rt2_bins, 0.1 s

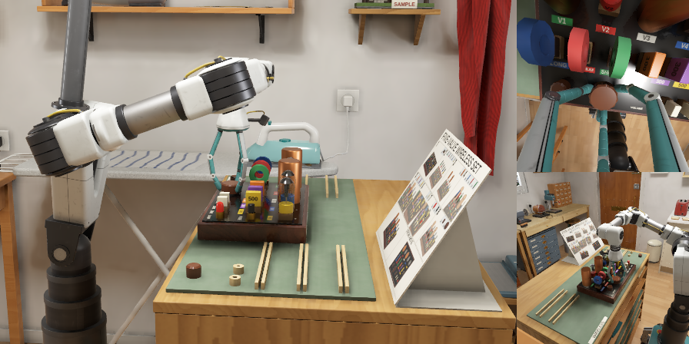R 395 145 85, -1 -2 -100, -34 -94 2, 46, tips 0 -27 205, 25 17 205, -26 16 205. Base. Camera 610 -1574 527, -8 97 -23, 100 9 1

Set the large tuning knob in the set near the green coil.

0 128 128 128 128 128 128 156 128 120 128 133 131 128 123 131 128 128 128 128
